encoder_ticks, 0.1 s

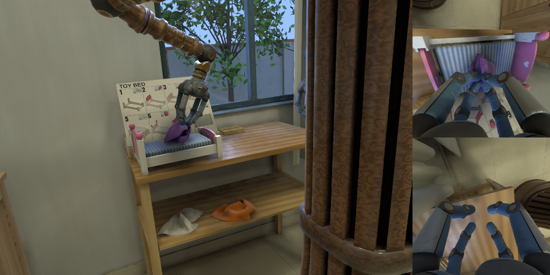R joints 71 78 -102 102 75 -81 -86, 623 -452 854, 0 0 -100, -49 87 0, 46, tips 0 -33 179, 33 0 179, 0 33 179, -33 0 179. L joints 30 96 -115 106 82 -88 30, 636 194 916, 2 41 -91, -68 67 29, 7, tips 0 14 180, 14 0 180, 1 -13 180, -13 0 180. Torso joints 344. Base. Camera -446 514 1144, 90 -34 -26, -37 -92 -8
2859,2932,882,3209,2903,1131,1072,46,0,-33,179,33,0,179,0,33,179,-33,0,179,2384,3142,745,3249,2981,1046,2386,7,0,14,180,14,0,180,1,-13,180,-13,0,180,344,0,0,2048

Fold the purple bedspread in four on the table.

2859,2932,882,3209,2902,1132,1071,46,0,-33,179,33,0,179,0,33,179,-34,0,179,2443,3155,783,3275,3006,1082,2351,0,0,-9,166,-18,0,158,0,19,157,20,0,157,344,0,0,2048
